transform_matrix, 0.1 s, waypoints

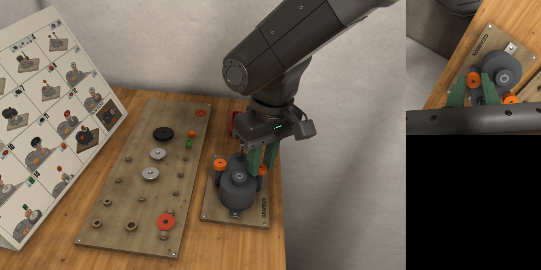R 454 -2 63, 0 -1 -100, 9 100 -1, 24. Camera 128 360 498, 65 -45 -61, -56 -83 2
matrix: -0.996 0.088 0.000 0.454 0.088 0.996 -0.009 -0.002 -0.001 -0.009 -1.000 0.063; gripper: 0.024

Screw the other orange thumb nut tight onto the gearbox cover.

matrix: -0.865 0.502 0.002 0.454 0.502 0.865 -0.001 -0.002 -0.002 0.000 -1.000 0.063; gripper: 0.000
